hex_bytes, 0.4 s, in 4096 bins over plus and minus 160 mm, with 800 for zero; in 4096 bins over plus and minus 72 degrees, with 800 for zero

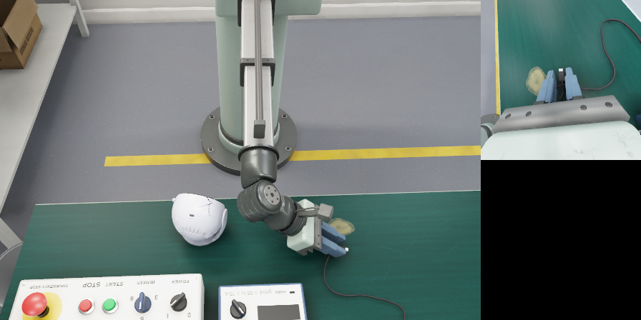R 204 791 394, 77 63 -10, -12 0 -99, 21. Camera 809, 0 79 62, 100 0 0

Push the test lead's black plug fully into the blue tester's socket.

800800800800800800FF2
